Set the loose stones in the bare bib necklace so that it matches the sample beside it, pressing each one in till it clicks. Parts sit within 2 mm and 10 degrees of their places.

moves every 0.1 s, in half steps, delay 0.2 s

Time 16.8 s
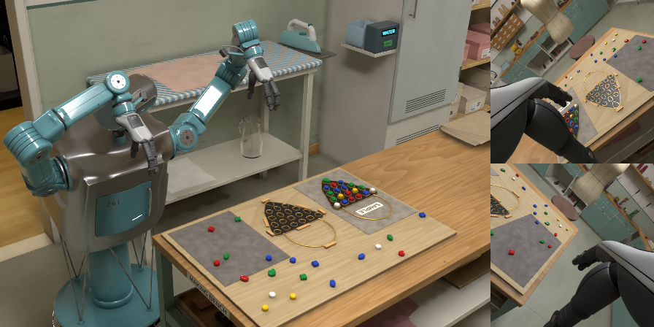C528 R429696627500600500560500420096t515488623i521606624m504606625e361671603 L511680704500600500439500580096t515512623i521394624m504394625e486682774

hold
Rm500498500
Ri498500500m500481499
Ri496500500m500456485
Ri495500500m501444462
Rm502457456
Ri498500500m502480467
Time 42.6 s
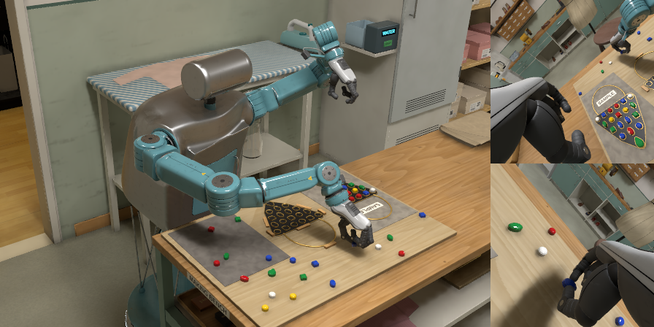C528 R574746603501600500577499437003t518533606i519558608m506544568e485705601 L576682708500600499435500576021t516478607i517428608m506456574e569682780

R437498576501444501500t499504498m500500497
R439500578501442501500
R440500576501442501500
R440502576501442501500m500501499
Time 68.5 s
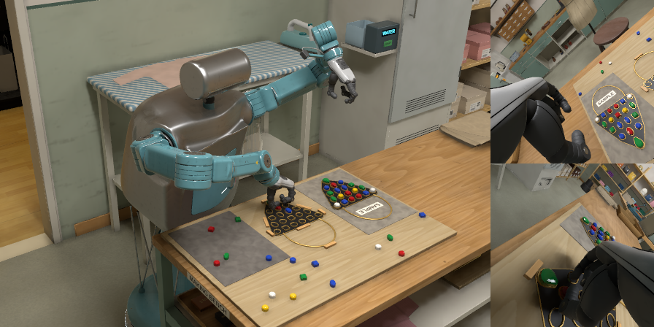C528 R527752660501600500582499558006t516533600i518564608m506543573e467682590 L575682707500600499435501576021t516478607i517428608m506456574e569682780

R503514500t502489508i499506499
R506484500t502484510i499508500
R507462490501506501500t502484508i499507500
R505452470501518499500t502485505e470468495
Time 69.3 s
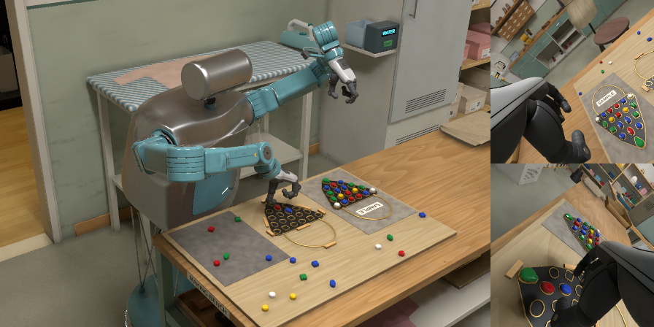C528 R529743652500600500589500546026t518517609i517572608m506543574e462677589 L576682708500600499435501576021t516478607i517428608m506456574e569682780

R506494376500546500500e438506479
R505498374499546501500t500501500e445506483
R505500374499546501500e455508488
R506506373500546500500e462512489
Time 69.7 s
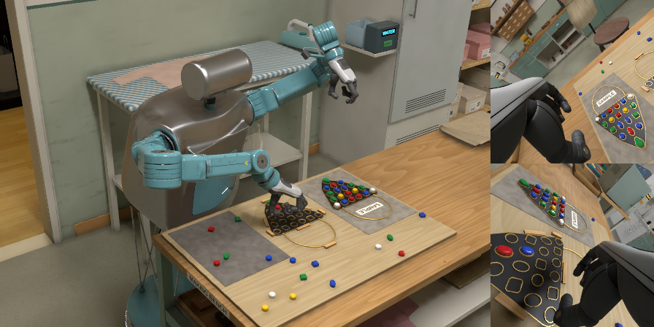C528 R530741627500600501599500514021t516521606i517572608m506543574e448678583 L576682708500600499435500576021t516478607i517428608m506456574e569682780

R507512380499544499500e472512491
R504518391497542500500e485510493
R504526411497538500500
R504534438500534500500
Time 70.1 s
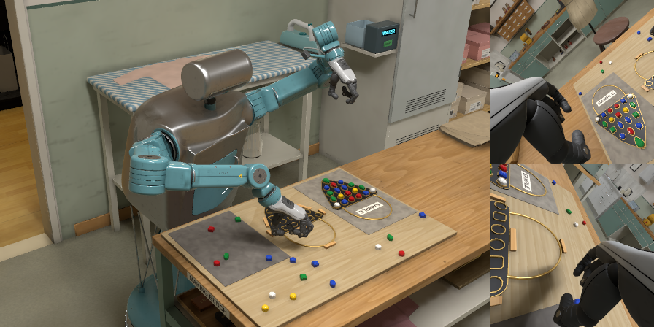C528 R531742601500600500598500482021t517522607i517572608m506543574e440680581 L576682707500600499435500576021t516478607i517428608m506456574e569682780

R502532465500524500500
R500516486499512499500
hold
hold
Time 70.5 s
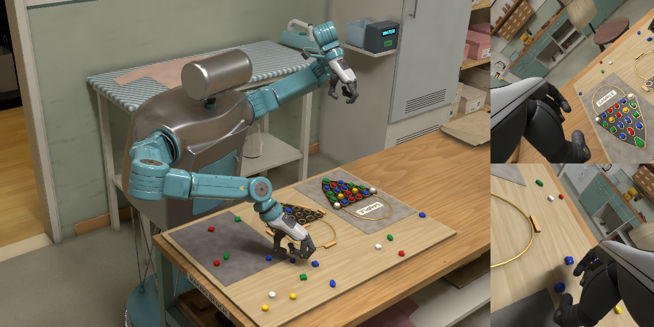C528 R531748590500600500592500461021t517522607i517572608m506543574e440683580 L576682707500600499435500576021t516478607i517428608m506456574e569682780

hold
R503514506500486500500t500502500i500497500
R503526509500472500500t501504500i501495500
R501528507500466500500t501504500i501495500
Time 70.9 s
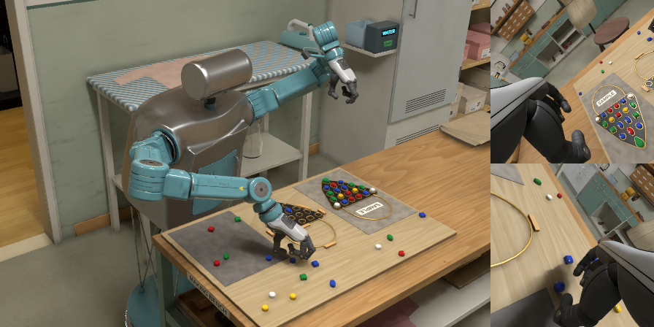C528 R531748590501600500592499462021t517522607i517572608m506543574e440683580 L576682708500600499435500576021t516478607i517428608m506456574e569682780

R501518504500468500500t501504500i501495500
R501508501500480500500i500495500
Ri500495500
Rt500502500i501495500
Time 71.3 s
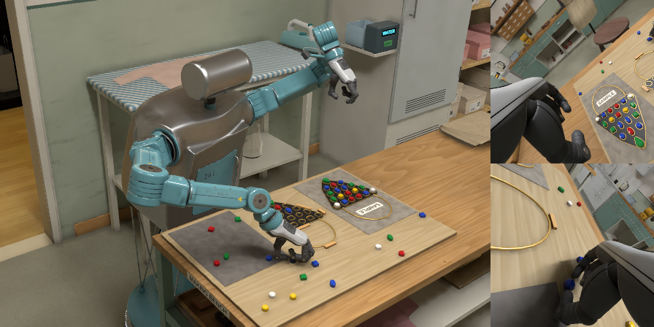C528 R532753591500600500599500483013t517526607i518566608m506543574e439687579 L576682708500600499435500576021t516478607i517428608m506456574e569682780

Rt500503500i501494500
Rt500504500i501494500
Rt500504500i500494500
Rt500499499i500499499
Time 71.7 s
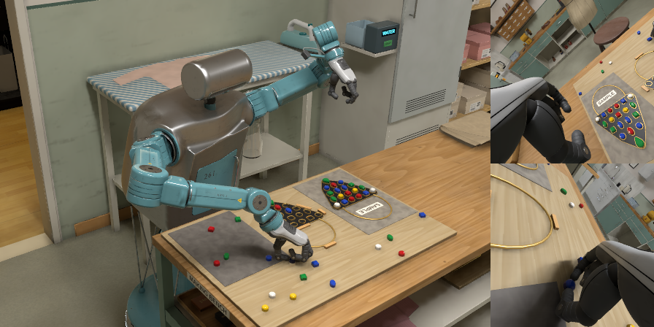C528 R532753591500600500599500485007t518529607i518560608m506543574e439687579 L576682708500600499435500576021t516478607i517428608m506456574e569682780

Rt500501498i500497497
Rt500504497i501496496m500500497
Rt501506498i501495497
Rm501500497
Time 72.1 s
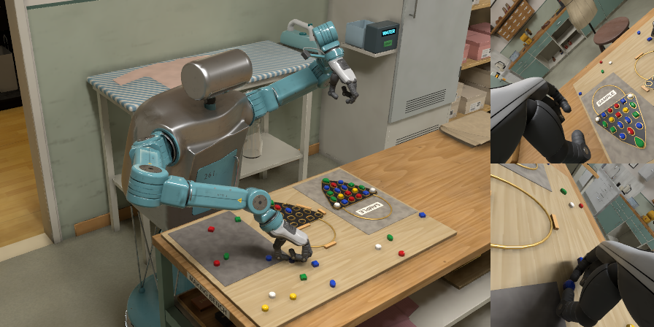C528 R532753591500600500599500484006t517530606i518558608m506543574e439687579 L576682708500600499435500576021t516478607i517428608m506456574e569682780

R497502500i501493497m501500497
Rm500500497
R499504501m500500497
hold
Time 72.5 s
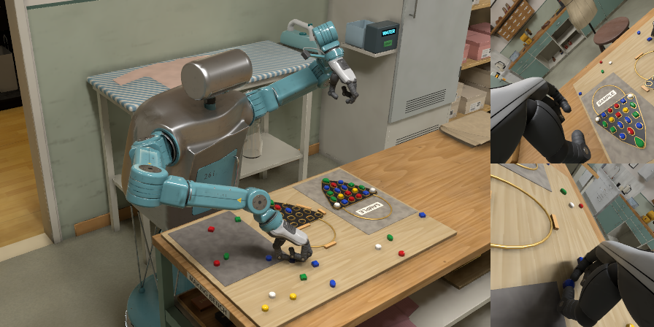C528 R532753591501600500599499484004t518532606i518560608m507543569e439687579 L576682708500600499435500576021t516478607i517428608m506456574e569682780

Rm500500497
hold
R499494501
R499476501t499503498m500501498e498482504
R497464514500506500500
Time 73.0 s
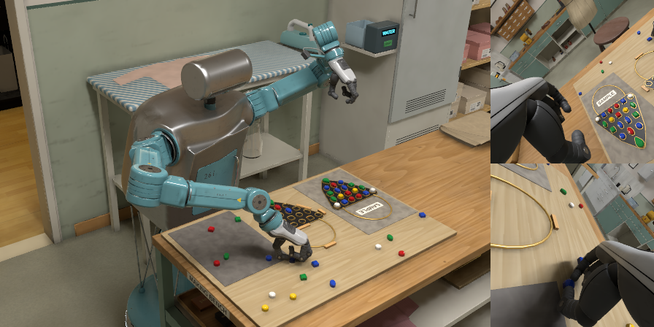C528 R532753591501600500599499484004t518532606i518560608m506543565e439687579 L576682708500600499435500576021t516478607i517428608m506456574e569682780

R491466539500516500500
R484476570500526500500m500501498
R479484594500532500500
R476492608500538500500e550470518
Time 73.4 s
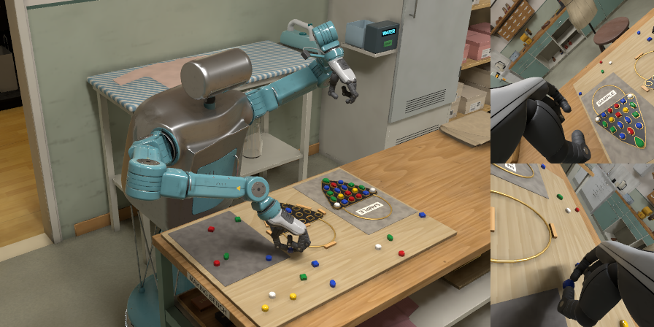C528 R530747597500600500597500477005t518532607i518559608m506544564e438683580 L576682708500600499435500576021t516478607i517428608m506456574e569682780

R475496613500540500500e571462529
R475500613501542501500
R475502613501542501500
R475502613501542501500
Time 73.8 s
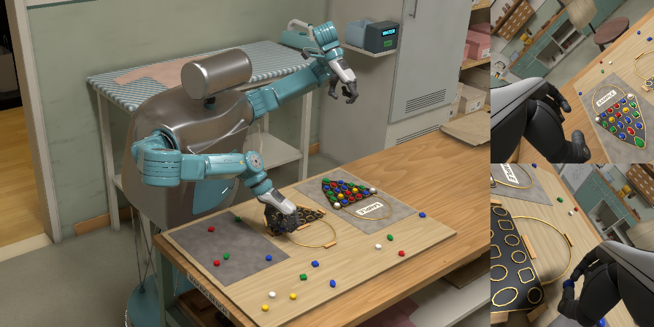C528 R525745619500600499588499452005t518532607i518559608m506545562e448677584 L576682708500600499435500576021t516478607i517428608m506456574e569682780

R475504613500540500500e615474584
R476508603500536500500e605482590
R479512586500532500500e587496583
R486518558503524500500e559508560
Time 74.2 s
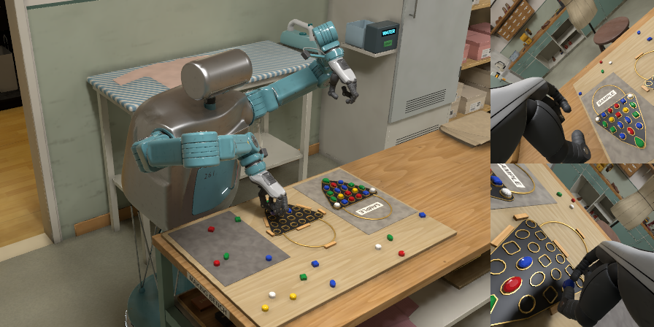C528 R520746643500600499570499429005t518532607i518559608m506545562e471671597 L576682708500600499435500576021t516478607i517428608m506456574e569682780

R495526527
R500524506
R500514500
R500504500
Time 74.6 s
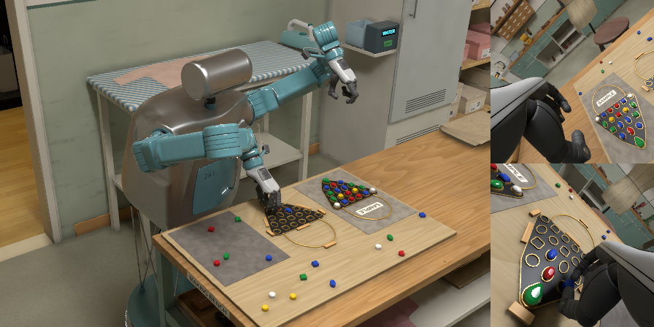C528 R517750653500600500560500420005t518532607i518559608m506545562e484671610 L576682708500600499435500576021t516478607i517428608m506456574e569682780

hold
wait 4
R501498499
hold
R500500500
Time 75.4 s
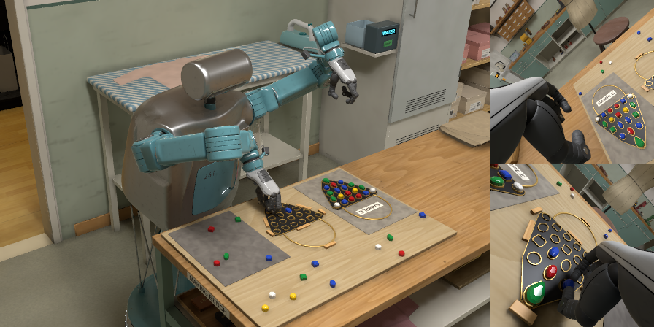C528 R517751653500600500560500420005t518532607i518559608m506545562e485673610 L576682708500600499435500576021t516478607i517428608m506456574e569682780

hold
hold
R501502501500502500500
R501504501500504500500
R501508501
